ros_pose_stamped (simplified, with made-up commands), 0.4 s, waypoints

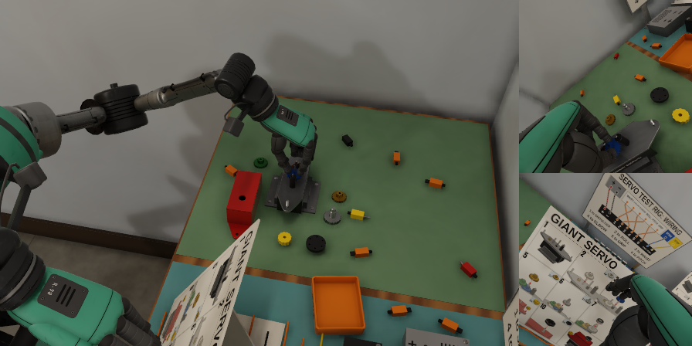R 486 -104 1053, 0 0 -100, 100 0 0, 96, tips 15 -12 123, 21 106 124, 4 106 125, -13 107 122, -28 104 102. L 620 385 874, 5 0 -100, -100 -2 -5, 1, tips 15 -34 124, 16 -57 127, 7 -44 66, -10 -41 59, -21 -40 54. Base. Camera 727 -357 1645, -16 67 -72, 98 22 -1
right_pose: {position: {x: 0.4861, y: -0.1040, z: 1.0528}, orientation: {x: -0.707, y: -0.707, z: 0.000, w: 0.000}}
right_gripper: {position: 0.0960}
right_thumb: {thumb_x: 0.0149, thumb_y: -0.0120, thumb_z: 0.1231}
right_index: {index_x: 0.0211, index_y: 0.1056, index_z: 0.1242}
right_middle: {middle_x: 0.0039, middle_y: 0.1063, middle_z: 0.1253}
right_ring: {ring_x: -0.0125, ring_y: 0.1067, ring_z: 0.1216}
right_little: {little_x: -0.0282, little_y: 0.1043, little_z: 0.1022}
left_pose: {position: {x: 0.6196, y: 0.3855, z: 0.8735}, orientation: {x: -0.713, y: 0.700, z: -0.016, w: 0.016}}
left_gripper: {position: 0.0012}
left_thumb: {thumb_x: 0.0149, thumb_y: -0.0344, thumb_z: 0.1242}
left_index: {index_x: 0.0157, index_y: -0.0573, index_z: 0.1265}
left_middle: {middle_x: 0.0067, middle_y: -0.0439, middle_z: 0.0665}
left_ring: {ring_x: -0.0096, ring_y: -0.0410, ring_z: 0.0593}
left_little: {little_x: -0.0212, little_y: -0.0400, little_z: 0.0538}
base: {forward: 0.0000, left: 0.0000, turn_left: 0.000}

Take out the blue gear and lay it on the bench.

right_pose: {position: {x: 0.4861, y: -0.1040, z: 1.0529}, orientation: {x: -0.707, y: -0.707, z: 0.000, w: 0.000}}
left_pose: {position: {x: 0.6197, y: 0.3853, z: 0.9027}, orientation: {x: -0.713, y: 0.700, z: -0.016, w: 0.016}}
left_gripper: {position: 0.0004}
left_thumb: {thumb_x: 0.0158, thumb_y: -0.0403, thumb_z: 0.1222}
left_index: {index_x: 0.0177, index_y: -0.0483, index_z: 0.1235}
left_middle: {middle_x: 0.0067, middle_y: -0.0438, middle_z: 0.0662}
left_ring: {ring_x: -0.0106, ring_y: -0.0420, ring_z: 0.0583}
left_little: {little_x: -0.0212, little_y: -0.0410, little_z: 0.0528}
